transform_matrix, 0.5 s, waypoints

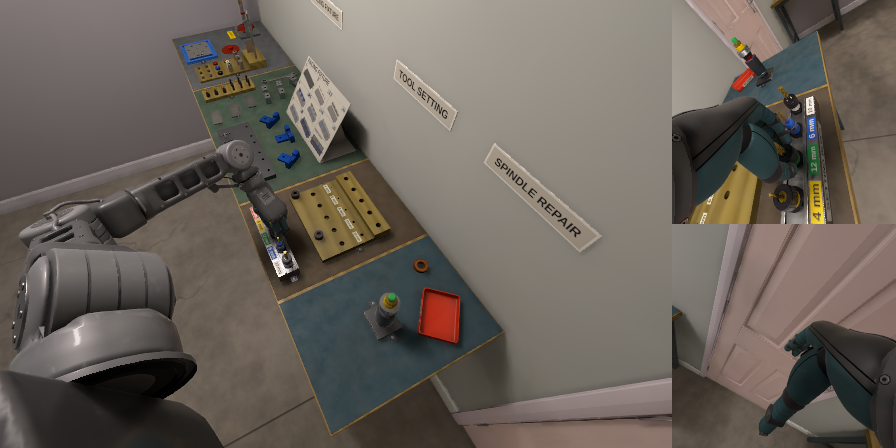R 345 -400 484, 0 0 -100, 100 0 0, 96, tips 15 -12 123, 21 106 124, 4 106 125, -13 107 122. L 248 560 67, 0 0 -100, -40 92 0, 28, tips 15 -25 124, 24 -68 125, 6 -68 126, -10 -42 56. Base. Head 63 56. Camera 192 64 782, 25 50 -83, 89 -45 0
right matrix: -0.001 1.000 0.000 0.345 1.000 0.001 0.001 -0.400 0.001 0.000 -1.000 0.484; gripper: 0.096; thumb: 0.015 -0.012 0.123; index: 0.021 0.106 0.124; middle: 0.004 0.106 0.125; ring: -0.013 0.107 0.122
left matrix: -0.916 -0.401 0.001 0.248 -0.401 0.916 0.003 0.560 -0.002 0.002 -1.000 0.067; gripper: 0.028; thumb: 0.015 -0.025 0.124; index: 0.024 -0.068 0.125; middle: 0.006 -0.068 0.126; ring: -0.010 -0.042 0.056
base: 0.000 0.000 0.000
head: 1.104 0.976

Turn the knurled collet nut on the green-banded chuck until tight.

right matrix: -0.001 1.000 -0.001 0.344 1.000 0.001 0.001 -0.400 0.001 -0.001 -1.000 0.485
left matrix: -0.053 -0.999 -0.009 0.246 -0.999 0.053 -0.002 0.561 0.002 0.008 -1.000 0.067; gripper: 0.029; index: 0.024 -0.069 0.125; middle: 0.006 -0.069 0.126; ring: -0.010 -0.040 0.065
